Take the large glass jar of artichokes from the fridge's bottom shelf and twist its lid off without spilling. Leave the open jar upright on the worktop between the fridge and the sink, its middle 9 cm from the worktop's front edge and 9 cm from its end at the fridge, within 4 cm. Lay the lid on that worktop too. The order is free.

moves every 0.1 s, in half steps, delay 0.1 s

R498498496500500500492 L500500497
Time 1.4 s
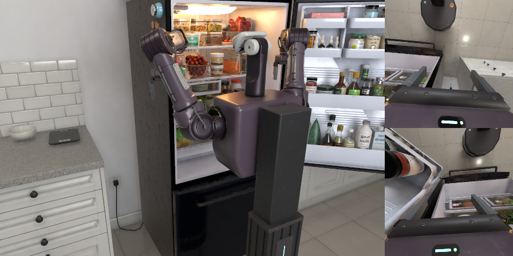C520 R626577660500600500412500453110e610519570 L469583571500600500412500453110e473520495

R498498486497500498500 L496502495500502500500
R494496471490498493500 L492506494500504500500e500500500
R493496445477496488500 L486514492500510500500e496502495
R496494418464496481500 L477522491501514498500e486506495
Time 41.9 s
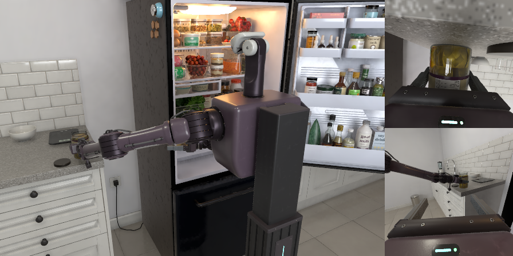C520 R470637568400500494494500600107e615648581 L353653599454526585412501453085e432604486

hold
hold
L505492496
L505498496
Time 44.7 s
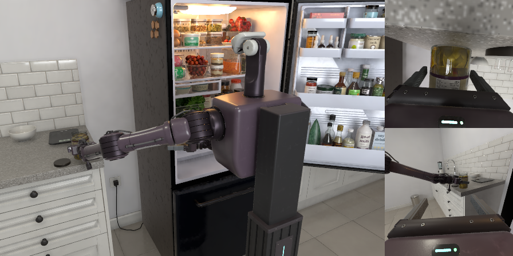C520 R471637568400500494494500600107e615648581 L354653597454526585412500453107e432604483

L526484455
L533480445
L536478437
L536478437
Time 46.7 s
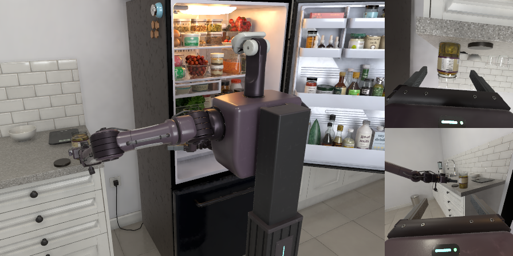C520 R471637568400500494494500600107e615648581 L367646572455526585412501453107e436592457

hold
hold
hold
hold
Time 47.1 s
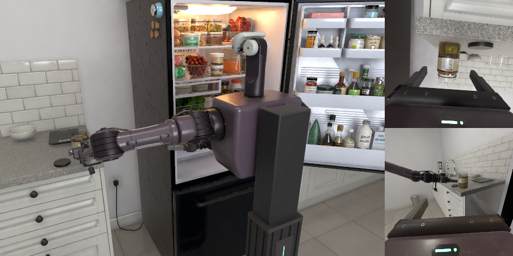C520 R471637568400500494494500600107e615648581 L367646572455526585412501453107e436592457

hold
hold
hold
hold
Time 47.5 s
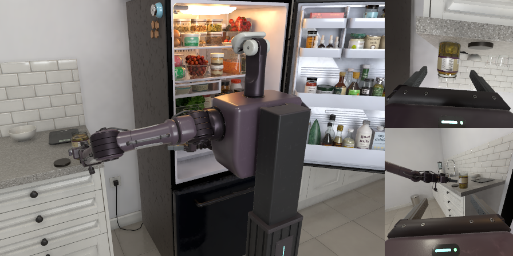C520 R471637568400500494494500600107e615648581 L367646572455526585412501453107e436592457

hold
hold
hold
hold
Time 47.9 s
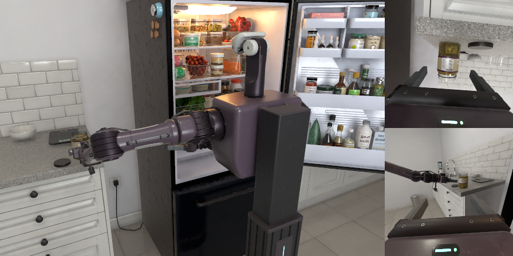C520 R471637568400500494494500600107e615648581 L367646572455526585412501453107e436592457

done
